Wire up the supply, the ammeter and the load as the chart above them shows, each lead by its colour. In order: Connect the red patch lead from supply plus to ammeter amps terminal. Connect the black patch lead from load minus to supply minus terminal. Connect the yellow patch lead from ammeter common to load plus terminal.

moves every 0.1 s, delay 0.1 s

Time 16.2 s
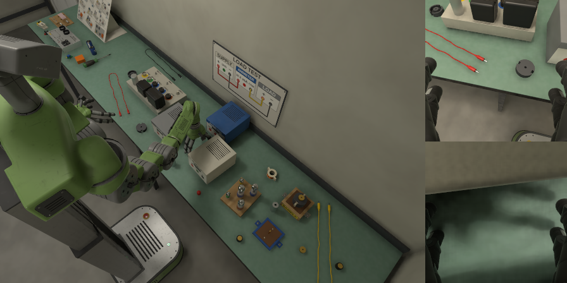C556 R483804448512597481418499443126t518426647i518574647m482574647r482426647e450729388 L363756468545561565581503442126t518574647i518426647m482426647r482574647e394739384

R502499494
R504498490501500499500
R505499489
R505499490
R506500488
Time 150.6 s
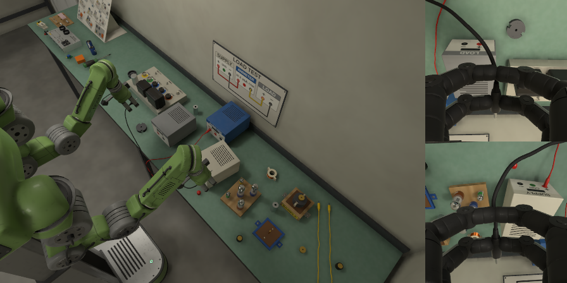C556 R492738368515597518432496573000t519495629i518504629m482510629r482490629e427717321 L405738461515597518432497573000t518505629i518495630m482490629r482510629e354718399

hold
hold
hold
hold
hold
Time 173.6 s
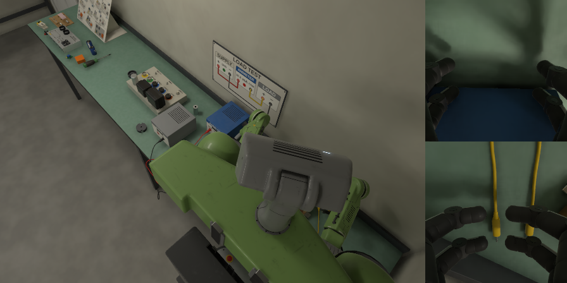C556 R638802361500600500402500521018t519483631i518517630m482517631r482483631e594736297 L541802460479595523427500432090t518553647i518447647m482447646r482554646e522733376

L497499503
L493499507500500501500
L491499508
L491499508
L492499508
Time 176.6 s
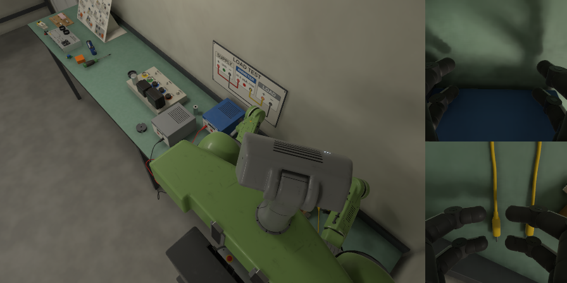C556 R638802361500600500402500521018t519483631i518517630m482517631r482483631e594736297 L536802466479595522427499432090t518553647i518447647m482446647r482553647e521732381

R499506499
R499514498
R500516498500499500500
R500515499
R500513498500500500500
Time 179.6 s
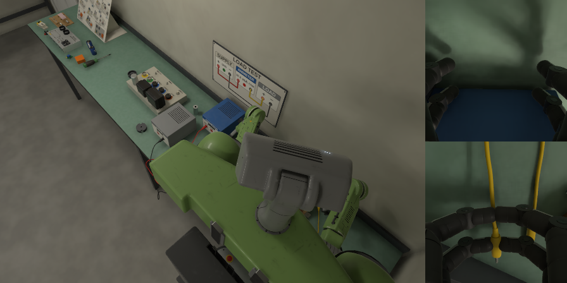C556 R638804361500600500402500520000t518494630i518505630m482509629r482489629e594737297 L536802466479595522427500432090t518553647i518447647m482446647r482553647e521732381

Ri500467467
R500499499t501522479
hold
hold
Rt499523480i500467468
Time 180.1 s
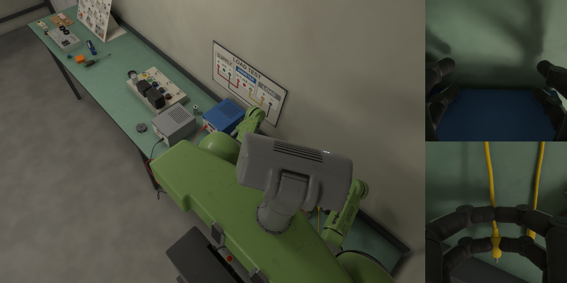C556 R638804361500600500402500520000t520494629i518504629m482509629r482489629e594736297 L536802466479595522427500432090t518553647i518447647m482446647r482553647e521732381

R500498499t499523481 L500498498t500498500i500502500m500501500r500498500
R500487498 L503489496500501500500t500495500i500505500m500504500r500495500
R500473498502501499500t499523479 L507478492500502499500r500495500
R500465497507501495500i500467467 L515473482502506495500i500505500m500504500r500495500
R500463495511501492500m500468471 L522474473505510489500i500504500m500504500
R499465493514501490500 L526476467508513484500t500499500m500504500
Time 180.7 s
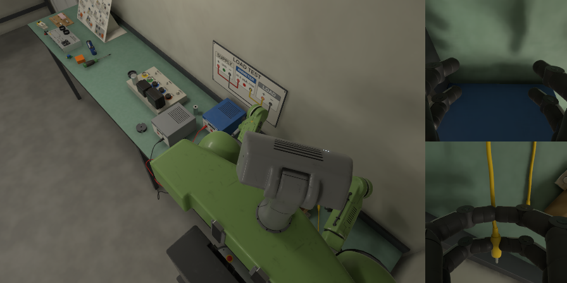C556 R638792361505600507402503521000t519495630i518505630m482509629r482489629e592736294 L542794462485595526422505437080t518548647i518452647m482451647r482548647e521732376

R499467494515501489500 L528477465509514481500t500502500i500501500m500501500e481515454
R500465495515501489500 L530479465507513484500t500491500i500515499m500514499r500484499e485511461
R502461495514501490500 L532481466504512490500t500499500i500501500m500501500r500499500e491505471
R504455495510501494500 L535485466501512495500t500499500i500497500r500503500e496501481
R505452492504502497500e501492499 L535489465499511498500
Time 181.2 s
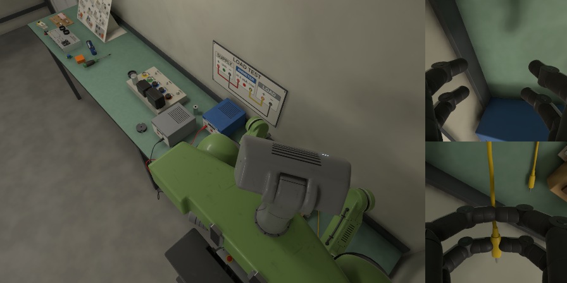C556 R639772359524592532405516526000t519495630i518505630m482509629r482489629e582739280 L558782443517591537415532459069t518544647i518459647m482458647r482541647e513738354

R511457483500502498500 L535491464498511499500
R518465473498502498500 L535492463498511499500
R523467467495503499500 L534492462498511499500
R526468466493503500500 L534494462498511499500
R528468468493503500500 L534495463499512499500
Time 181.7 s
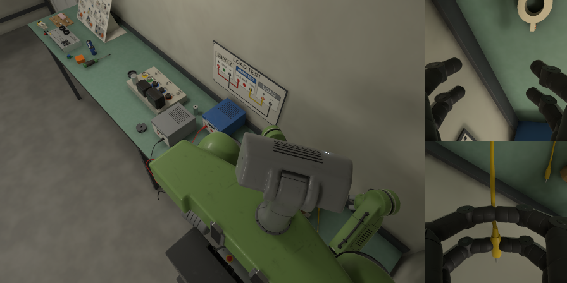C556 R648750347528591529406519529000t519495630i518505630m482509629r482489629e584734280 L578778424525592530409533476075t518545647i518454647m482454647r482546646e513737348

R527468471494503500500 L534497464499512498500
R523471474 L534498464498511498500
R519475478498501499500 L534498463498511498500
R511485486 L534498463498511499500
R503494495 L534499463498511501500
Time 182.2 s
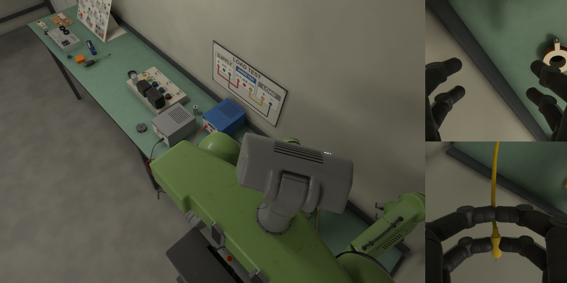C556 R661735333529593522407522531000t519495630i518505630m482509629r482489629e592723282 L597777404532592523406534495075t518545647i518454647m482454647r482546646e515736346

L535500464495511508500
L536501464491511515500
L537501465489510520500
L537502464490510522500
L536503463493509516500
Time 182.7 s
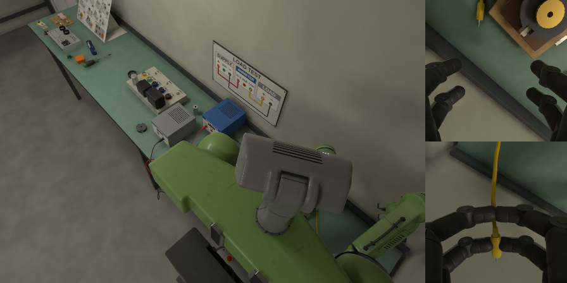C556 R661735333529593521408522531000t519495630i518505630m482509629r482489629e593722282 L617778384512599505401511511075t518545647i518454647m482454647r482546646e535728352

L534505463496507509500
Re501499500 L529512466498504503500e532494494
L525520470
L515531481
L506538493
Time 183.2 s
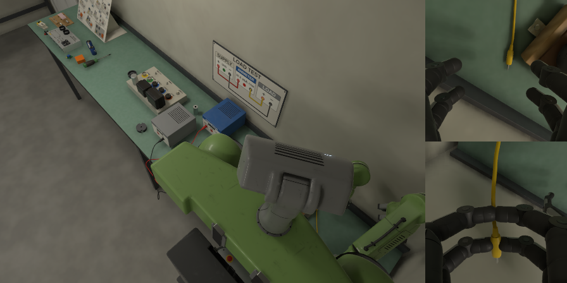C556 R661735332529593522408522531000t519495630i518505630m482509629r482489629e593722282 L633785366498600499402499519075t518545647i518454647m482454647r482546646e558720351

L499537500501500498500
L498529502
L498517501
hold
hold
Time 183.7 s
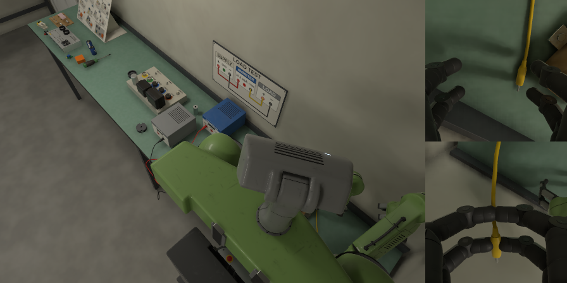C556 R661735333529593521407522531000t519495630i518505630m482509629r482489629e593722282 L634800365499600500402499519075t518545647i518454647m482454647r482546646e560724350

hold
L498500501
hold
L498500501
R497499501 L498500501
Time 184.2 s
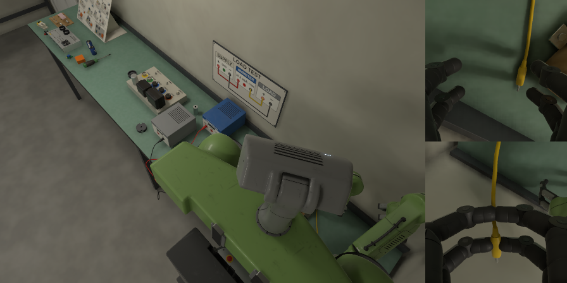C556 R661735333529593522407522531000t519495630i518505630m482509629r482489629e593722282 L634800365500600500402500519075t518545647i518454647m482454647r482546646e559725350

R497499501
L498499501
hold
hold
L496505500500503500500
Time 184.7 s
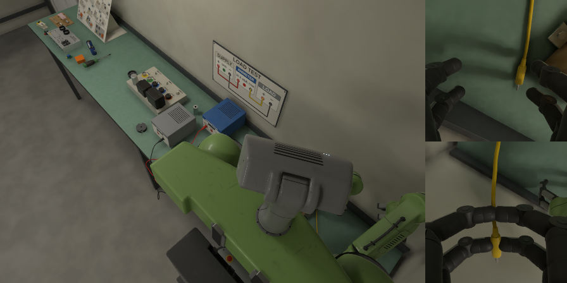C556 R661735333529593522407522531000t519495630i518505630m482509629r482489629e593722282 L634800366500600500402500519075t518545647i518454647m482454647r482546646e559725350

L493511500500506500500
L493513500500505500500
L496511500499503499500
L498508500
L500506500t500501500
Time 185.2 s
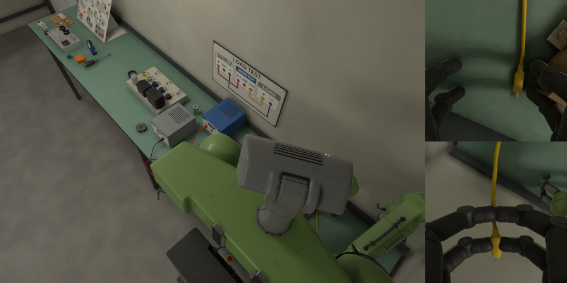C556 R661735333529593522407522531000t519495630i518505630m482509629r482489629e593722282 L632806366500600499403500526075t518545647i518454647m482454647r482546646e558727350

L505504498
L511502497
L515502496500500500500
L516502495m500496500r500496501
L516502494
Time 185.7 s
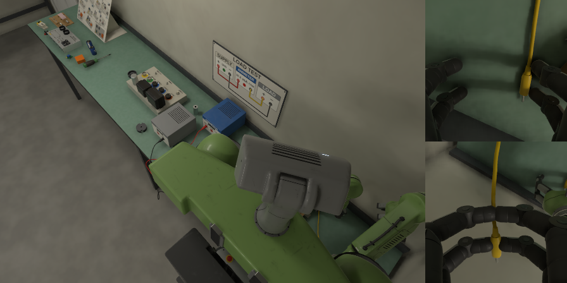C556 R661735333530593522408522531000t519495630i518505630m482509629r482489629e593722282 L637807365500600500403500526075t518546647i518455646m482457646r482549646e563724351

L515501494m500495500r500495501
L509500495m500495500r500493500
L502497498i500497500
L495490500m500498500r500494500
L492484502i500499500m500501500r500499500
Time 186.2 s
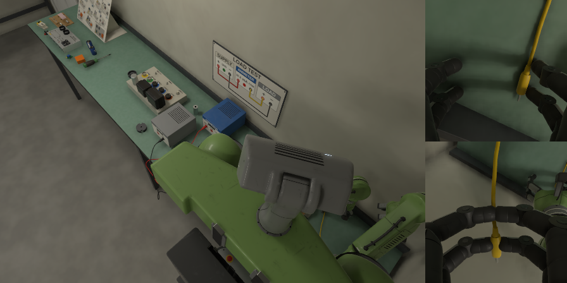C556 R661735333529593522407522531000t519495630i518505630m482509629r482489629e593722282 L643806363500600500403500526076t518546647i518454646m482452646r482544647e570719350

L492488501m500502500r500502500
hold
hold
hold
hold
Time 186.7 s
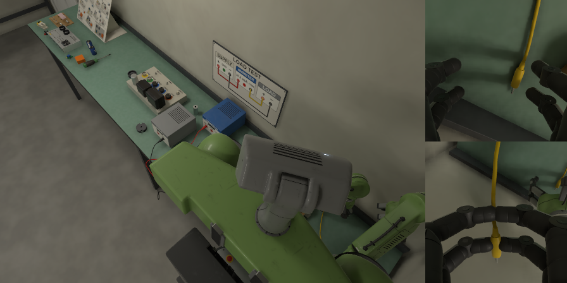C556 R661735333529593522407522531000t519495630i518505630m482509629r482489629e593722282 L641802363500600500403500526077t518546647i518453646m482453646r482545647e566721350

hold
hold
L499498499
hold
hold
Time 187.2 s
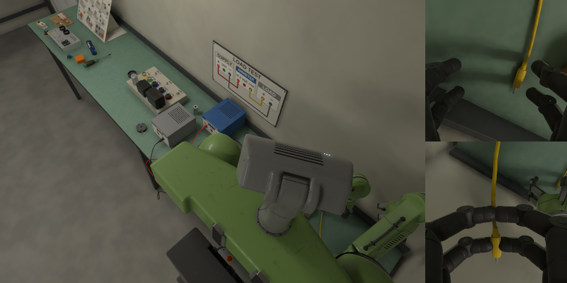C556 R661735333529593522407522531000t519495630i518505630m482509629r482489629e593722282 L641802363500600500403500526077t518546647i518453646m482454646r482545647e567720350

hold
hold
L496500500500501500500t500495496i500506496m500506496r500494495
L494500500500503501500t500490490i500511488m500512488r500489487
L489500499501506502500t500488486i500513485m500513485r500488485
L486500499502508502500t500489489i500511489m500511489r500490490
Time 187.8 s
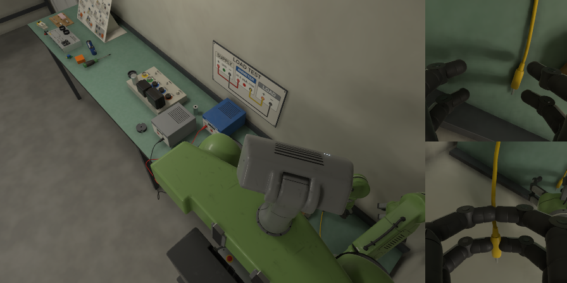C556 R661735333529593522407522531000t519495630i518505630m482509629r482489629e593722282 L640802363499600500404499529059t518538640i518463639m482464639r482536638e566721350

L483501499501510503500t500492494i500511495m500510495r500490496
L484501500501510503500i500510499m500510499r500490499
L486501500501508503500t500497498i500511499m500512499r500488499
L490500499501506502500t500496499m500507499r500494499
Lt500494500i500505500m500505500r500494500
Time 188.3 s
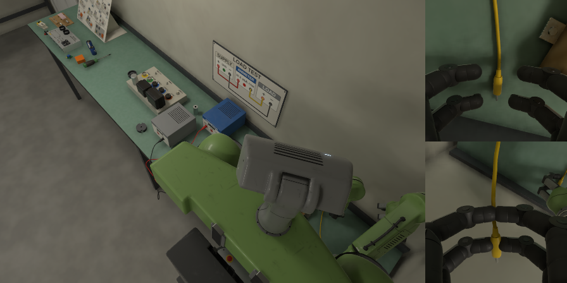C556 R661735333529593522407522531000t519495630i518505630m482509629r482489629e593722282 L632803363494600503411494544032t518527630i518479631m482480631r482520631e561724349

Lt500490500i500505500m500504500r500496500
L498500500t500498499i500504498m500504498r500496498
Lt500491495i500517491m500517491r500483491
Lt500498500i500501500m500501500r500499500
Li500495503m500495503r500505503
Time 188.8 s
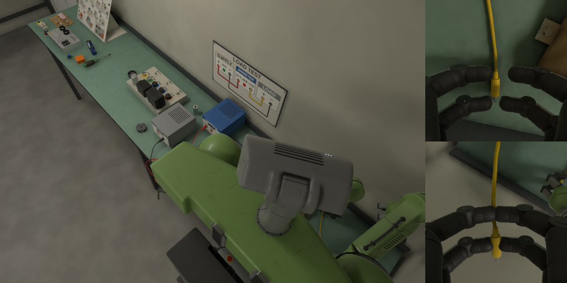C556 R661735333529593522407522531000t519495630i518505630m482509629r482489629e593722282 L632803363494600503411493546009t518516628i518492626m482492626r482508626e560725348

L499503500
L499509500m500495502
L498512500
L498511500i500499500r500501500
L498510500
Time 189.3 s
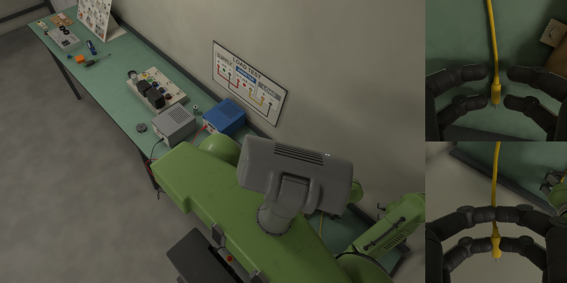C556 R661735333529593522407522531000t519495630i518505630m482509629r482489629e593722282 L631807363494600503411493546018t518517630i518484631m482484631r482516631e561725348

L499509500
L499506500
hold
L498501500
hold
Lt500498501i500500501m500500501r500499500
